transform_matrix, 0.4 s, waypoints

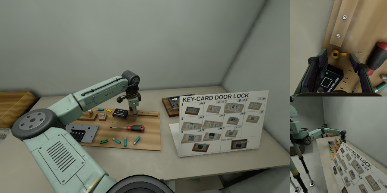R 705 14 804, 0 0 -100, -99 -16 0, 56. Base. Camera 240 -9 1346, 74 -8 -66, -10 -99 0
matrix: 0.164 -0.987 -0.001 0.705 -0.987 -0.164 0.001 0.014 -0.001 0.000 -1.000 0.804; gripper: 0.056
base: 0.000 0.000 0.000

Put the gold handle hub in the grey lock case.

matrix: 0.163 -0.987 0.000 0.705 -0.987 -0.163 0.001 0.014 -0.001 0.000 -1.000 0.797; gripper: 0.031
